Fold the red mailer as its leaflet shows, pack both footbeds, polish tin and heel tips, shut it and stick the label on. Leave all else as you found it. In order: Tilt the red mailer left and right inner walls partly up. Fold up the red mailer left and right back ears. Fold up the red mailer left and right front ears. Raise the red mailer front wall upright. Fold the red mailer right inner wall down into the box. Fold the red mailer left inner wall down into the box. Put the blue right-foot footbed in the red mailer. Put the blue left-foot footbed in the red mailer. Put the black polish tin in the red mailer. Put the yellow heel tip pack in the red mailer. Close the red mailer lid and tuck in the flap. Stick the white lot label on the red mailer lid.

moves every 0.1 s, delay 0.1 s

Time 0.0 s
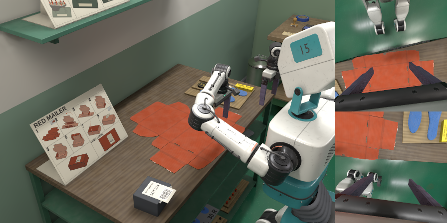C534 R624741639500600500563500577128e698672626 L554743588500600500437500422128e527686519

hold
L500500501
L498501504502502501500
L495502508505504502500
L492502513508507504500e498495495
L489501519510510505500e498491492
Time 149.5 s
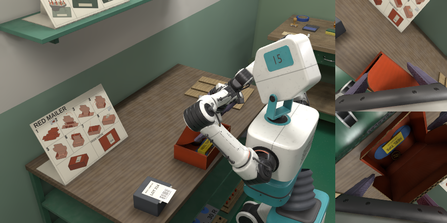C534 R547743614453584527412458477117e636669641 L525743578455584531482457589115e522668493

R503502504 L497504495
R503498509 L494499493
R504494515 L490497489
R504492517502496500500 L488494488499503499500
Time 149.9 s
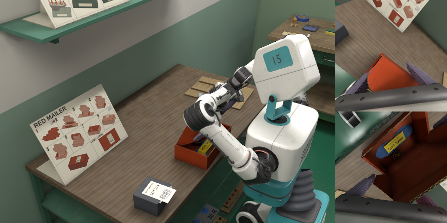C534 R548742615457586528410462476113e636669641 L524742577455585527484462591111e522668493

R500490513500493495500 L491491492495501492500
R496490506498491490500 L496488497492500487500
R496495502498494492500 L498492500494500490500
R499499500
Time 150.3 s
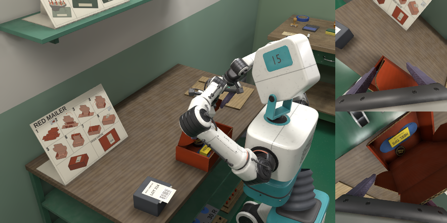C534 R548738620462590522410470469110e638672644 L521738574466592520481472594110e519671489

hold
hold
hold
R500499500500497498500 L498498497500500497490
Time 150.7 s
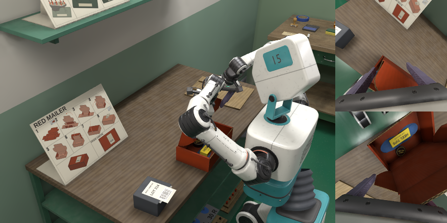C534 R548738620463590522410471468110e637672644 L521737574467592520481473594110e518672489

R500497500499494495500 L496496494500500494471
R499495500499491492500 L493495492500501491500
R498494501498489489500 L491493492500501489460
R497492502498489488500 L488491492499501488490
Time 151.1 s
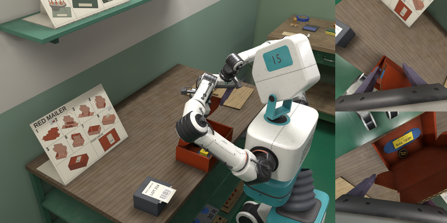C534 R548736620470594517411479459110e635672645 L519735571477595520479475595073e516674486

R496490502497490488500 L486490495499501488480
R494487502495494488500 L486489498499500489500
R493486500494499489500 L488490501499500491500
R495492497496504494500 L493494502500500495500
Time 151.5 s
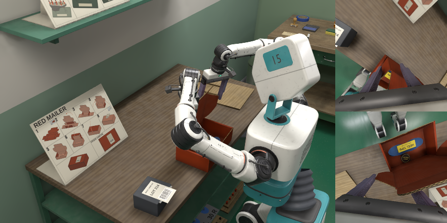C534 R546731621486599508414492450110e626673643 L513731569494598518475481595054e512679483

R499498493498509499500 L499498503
R501500491499511501500 L502499503500500501497
R500500489499510501500 L502500503
R498501487499510501500 L502500503501500500500
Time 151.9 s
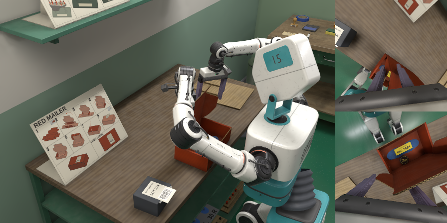C534 R546730618490599507408493462110e622672641 L512730570497598517475482595042e511680485

R497501486499509501500 L502500503
R496501486499507501500
R495500487499505501500
R495500488499503501500 L501500502
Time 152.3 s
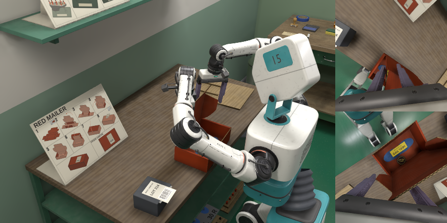C534 R544730613490599507404492474110e620670638 L513730571497598518475482595041e511680485

R496500490
R497500494500500500500
hold
hold
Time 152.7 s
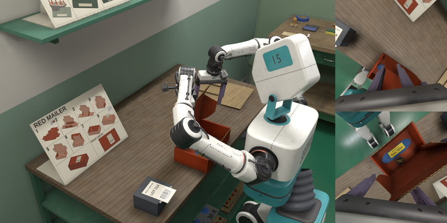C534 R543730610490599507403492477111e618669636 L513730571497598518475482595042e511680485

hold
R499501499501498502500
R497501497502497504500
R496500494
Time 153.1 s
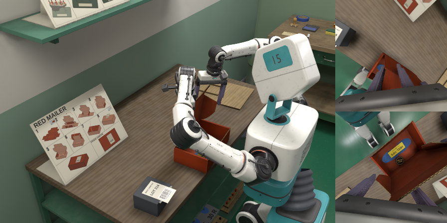C534 R542731610488599507403491476111e618669636 L513730571497598518475482595042e511680485

R496500491500499501500e498496493
R495500491e496496493
R496500491
hold
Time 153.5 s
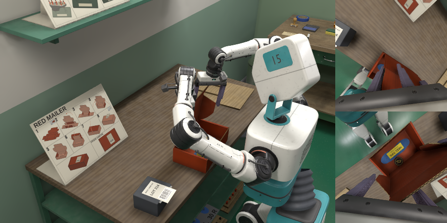C534 R541731608487599508403489477111e618668634 L513730570497598518475482595042e511680485

R499500496
hold
hold
R501502495502498503500 L503501501502500503500
R504504492504498506500 L506503499503500506500e505495490
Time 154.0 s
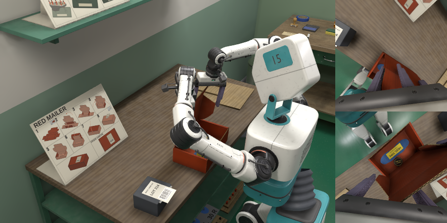C534 R540731607487599508403489477111e617667634 L513730570497598518475482595042e511680485

R508506491505497509500 L510504497505500509500e506494485
R511508491506497511500 L512505496506500511509e506495483
R512512491506497511500 L515508496506500510500e506495484
R511514492505497508500 L516510496505501508500
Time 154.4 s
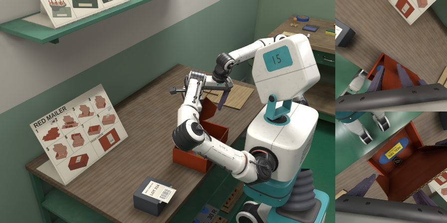C534 R543734604476596515405479477111e624665634 L516732569485596524478473594042e513678479

R507510495503498504500 L511507498503501504500
R502506498501498501500
hold
hold
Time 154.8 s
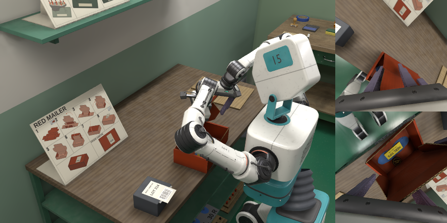C534 R546737602467593519407472475111e628664633 L520734567478593529480467592052e514677476

R501502499
hold
hold
R504509498502500502500 L505506500502501504507
R506516497504500505500 L509511499504502507514
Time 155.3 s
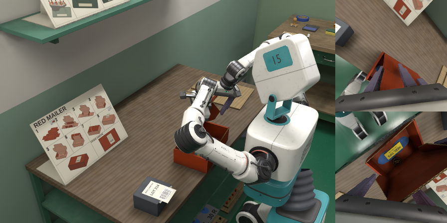C534 R546737602466592519408472475111e628664634 L521735567478593529481467592052e514677476

R506519498505501506500e501499499 L508513500505502508500
R502520500505502506500e494502502 L505514502504502507519
R499519501504502505500 L502514504503503505500
R499516501503501503500 L499512504503503504503
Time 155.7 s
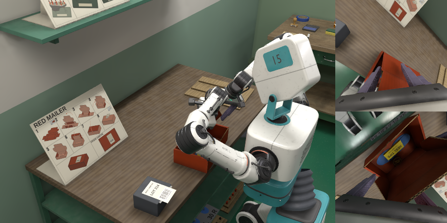C534 R547744602457587526410463476111e629663633 L524740568469588535488459591071e515677475

R499514501503501502500 L498509503503502504500
R500513501502501501500 L499507502502501503500
R501511502
hold
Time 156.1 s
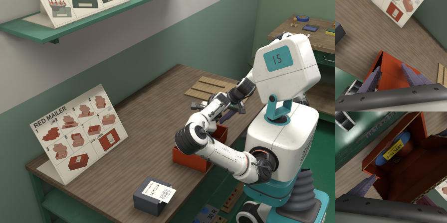C534 R547747602452582530413457476111e628662631 L524744568465585539493456589075e514678475

R499501501500500500500
hold
R500501500
hold
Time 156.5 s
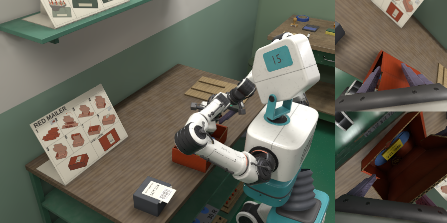C534 R546746602451582530413456476110e628662630 L523744569465585539492456589075e514678475

hold
R503503501500498497506 L503503495498497501515
R506504501500496496513 L506505490497493503532
R508506502500495496500 L509508487496492504500
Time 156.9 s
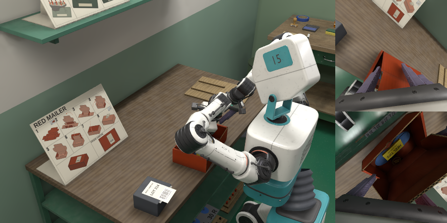C534 R547747602451582529413458475110e628662631 L524744567463585537490457590077e515677475

R509508501500494496518 L509509488496492503533
R508508501500495496500 L510509489496492503500
R508508500500496496500 L510508490496493503500
R506507500500497497500 L506505493
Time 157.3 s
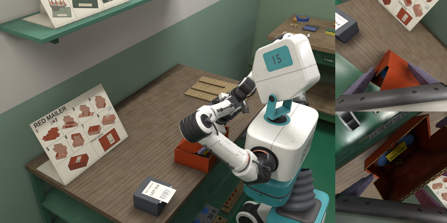C534 R550749602453584526413461469128e630664635 L528748562455585528482461590120e519671482

L502502497499498500500
hold
hold
L501502500
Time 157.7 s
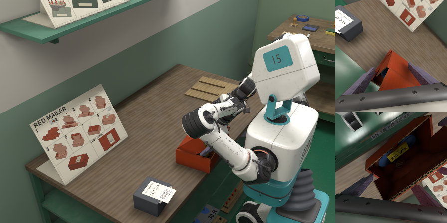C534 R551750602453585524413462467128e631665636 L529749561453585525479462590120e520669485

R501502501 L503504499
R501500503 L505505498
R500495505500500499500 L505506498
R499488508497499496500
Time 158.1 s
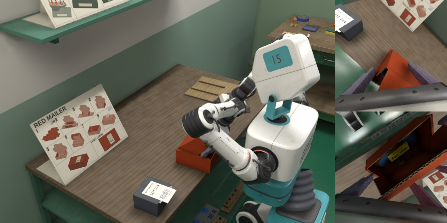C534 R551750603454585525413463467128e631665636 L531750560453584525479461590121e521669485

R498482512493499493500
R496475518487500488500
R492470522482501484500
R482473521480506483500
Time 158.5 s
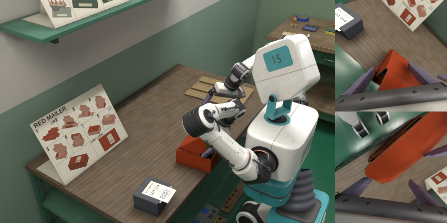C534 R550740609466594511409471472128e635670642 L531750560453584526479461590120e521669486

R473479517481511484497
R469485512482514484500
R469489507483516484500
R473495495484518484500
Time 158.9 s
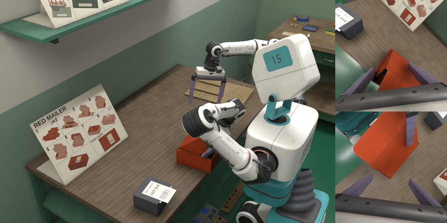C534 R539732616491599485401490494127e620675644 L531750560453584526479461590121e521669486

R478501482485520484500
R482506473487521485500 L501502499
R484509469487520484500
R485512467487519483500
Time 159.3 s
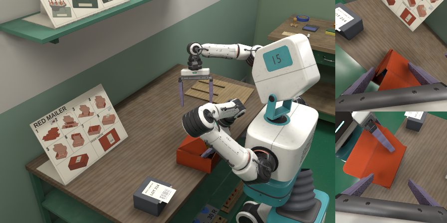C534 R530733607507593464404516522125e601681637 L531750560453584526479461590121e521669486

R486515466487518482500
R488518467489514482500
R492522470491509483500
R499528480492505484500
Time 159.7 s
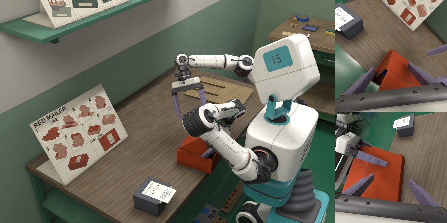C534 R524740593520581445420546538125e587691631 L531750560453584525479461590121e521669486

R506531490493502486500
R511527494
R514519493e511497514
R512510495500500501500e512492512
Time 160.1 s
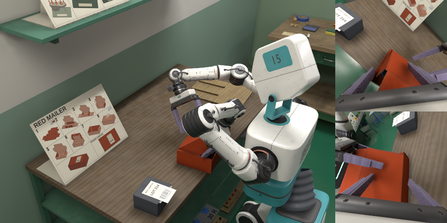C534 R527751588531572438429561536125e581701630 L531751560453585525479462590120e521669486

R508506497
R503503499
hold
hold
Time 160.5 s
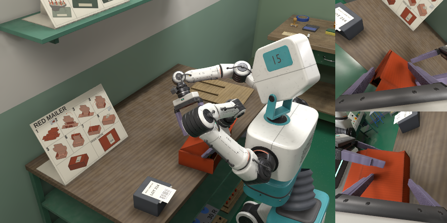C534 R530753586531572438429561536125e584699633 L531751560453585525479462590120e521669486

L501491496501499496497
L502480491501498492492e499504472
L504468486502496488500
L506461484503494484487
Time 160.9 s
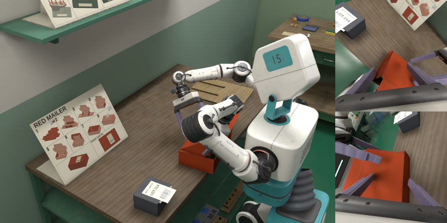C534 R530753586531572438429561536125e584699633 L532745558460588525474463589112e520670480

L511460484501491480500
L517464486499489477485
L523470490496487476500e502499496
L526476492494486476485e502496504
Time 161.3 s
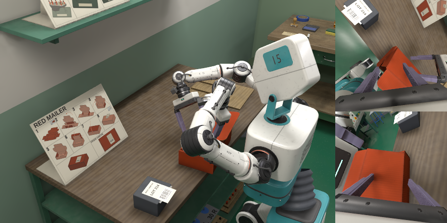C534 R530753586531572438429561536125e584699633 L538728551486596522452474583085e519675468

L528480495493486476500e500497508
L529484498493486476487e498498510
L531491504491485477500e497498516
L533497509489486478487e493501523
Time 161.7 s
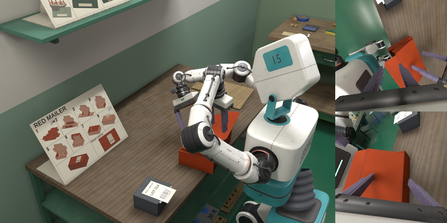C534 R530753586531572438429561536125e584699633 L550720549517598512430504572057e519673470

L535501513488486478500e487508528
L535504514488486478487e480518530
L535508516488486478500e475528531
L532511517488487479500e474534531
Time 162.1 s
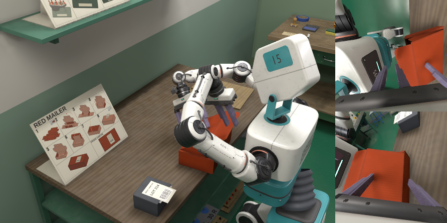C534 R530753586531572438429561536125e584699633 L565721555547588501424539552030e514676482

L524518518489491482500e477537530
L514524517492494487500e481538526
L501521514496497493500e486533518
L493516508e490526509
